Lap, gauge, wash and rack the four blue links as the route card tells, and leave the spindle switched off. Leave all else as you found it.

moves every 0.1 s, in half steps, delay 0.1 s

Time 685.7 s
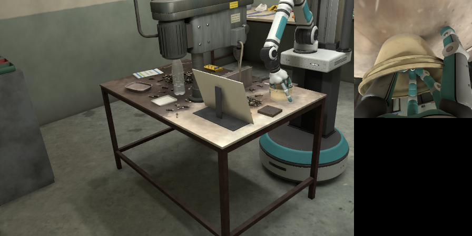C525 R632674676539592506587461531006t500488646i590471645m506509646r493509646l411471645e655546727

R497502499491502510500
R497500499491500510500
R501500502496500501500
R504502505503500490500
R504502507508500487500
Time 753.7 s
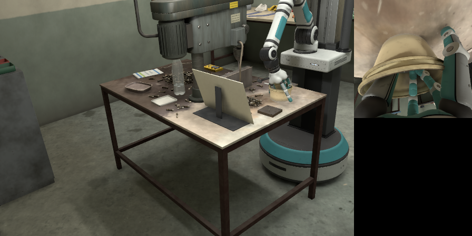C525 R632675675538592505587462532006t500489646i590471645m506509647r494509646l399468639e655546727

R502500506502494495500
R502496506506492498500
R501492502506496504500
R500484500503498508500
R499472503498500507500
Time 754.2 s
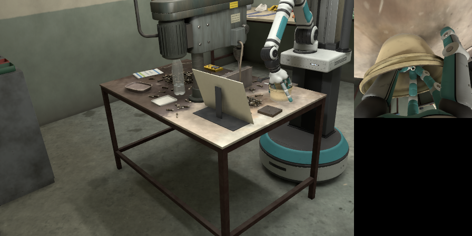C525 R632674676537593509587463533006t500489646i590471645m506509647r494509646l399467639e656546727

R496462501495500510500
R492454501492500520500
R489448498492500532500
R488448496492500539500
R490458495493500536500
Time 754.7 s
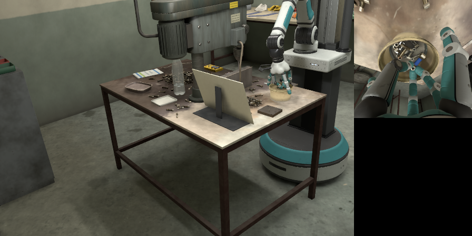C525 R629662675517598503592483535006t500489646i589472645m506509647r494509646l400468640e665538735

R490472497495500529500
R494486500497500516500
hold
hold
hold
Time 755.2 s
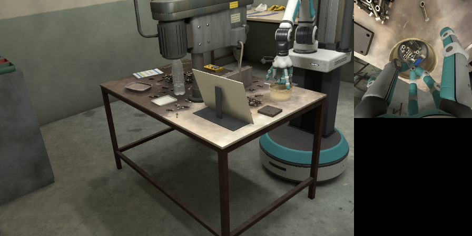C525 R627658674500600500594500535006t500489646i589472645m506509647r494509646l400468640e672534742

hold
hold
hold
hold
hold
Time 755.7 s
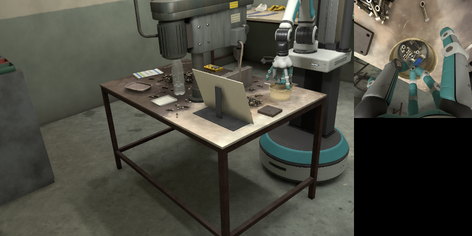C525 R627658674500600500594500535006t500489646i589472645m506509647r494509646l400468640e672534742

hold
hold
hold
hold
hold
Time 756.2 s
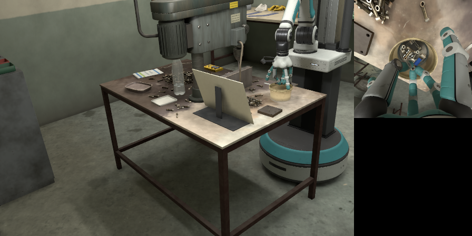C525 R627658674500600500594500535006t500489646i589472645m506509647r494509646l400468640e672534742

hold
hold
hold
hold
hold
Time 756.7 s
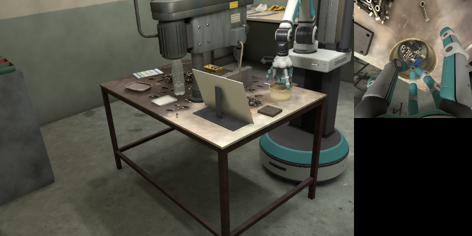C525 R627658674500600500594500535006t500489646i589472645m506509647r494509646l400468640e672534742

hold
hold
hold
hold
hold
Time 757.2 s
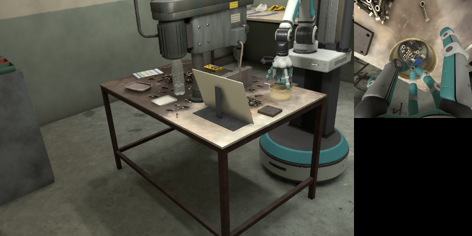C525 R627658674500600500594500535006t500489646i589472645m506509647r494509646l400468640e672534742

hold
hold
hold
hold
hold
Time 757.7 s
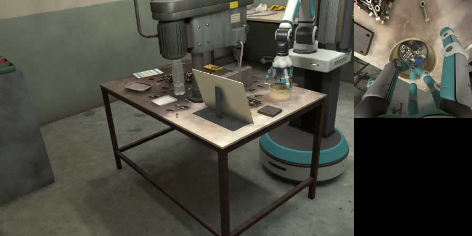C525 R627658674500600500594500535006t500489646i589472645m506509647r494509646l400468640e672534742

hold
hold
hold
hold
hold
